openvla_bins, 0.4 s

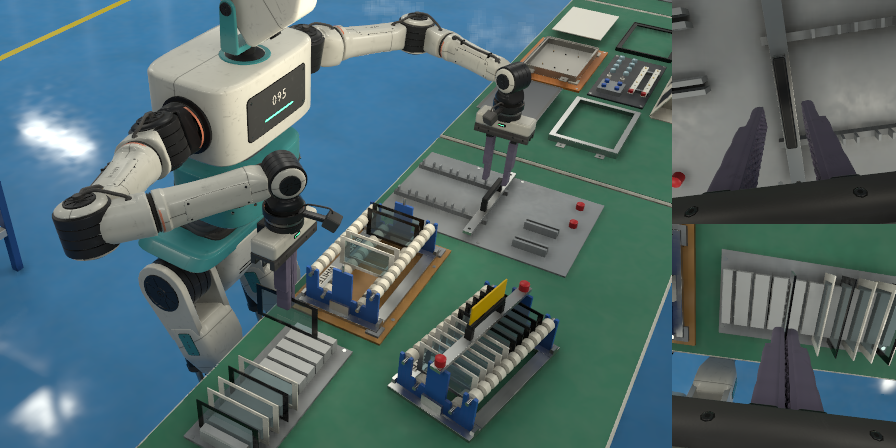R -87 131 1378, -2 80 59, -51 50 -70, 1. L 382 -113 1894, -3 80 60, -86 -32 39, 37. Base. Camera 1116, 3 -80 -60

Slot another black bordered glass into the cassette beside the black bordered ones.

162 77 163 128 128 128 0 128 128 128 128 128 128 74 128 128 128
